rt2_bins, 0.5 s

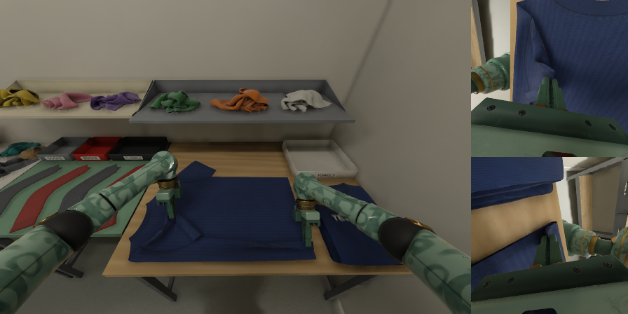R 372 -263 33, -70 0 -71, -71 0 70, 4. L 460 246 74, -41 -1 -91, 91 0 -41, 4. Base. Head 0 40. Camera 133 0 640, 76 0 -64, 0 -100 0

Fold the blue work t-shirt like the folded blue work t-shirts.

0 137 128 120 127 140 127 255 165 127 99 128 118 128 255 128 128 128 128 128
